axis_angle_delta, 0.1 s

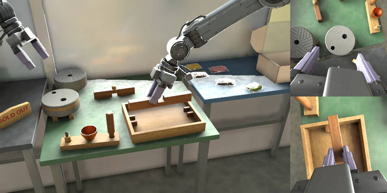R 125 -196 818, -1 46 -89, 100 2 0, 23. L 324 205 940, -21 -45 -87, -90 43 0, 94. Base. Camera -728 40 1346, 84 -20 -51, -25 -97 -2

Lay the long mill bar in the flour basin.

right position: -1.6 0.2 -1.2; rotation: 0.00 0.00 -1.00 1.5; gripper: 1.2
left position: 0.0 0.0 0.0; rotation: 0.24 -0.97 0.08 0.1
base: 0.0 0.0 0.0
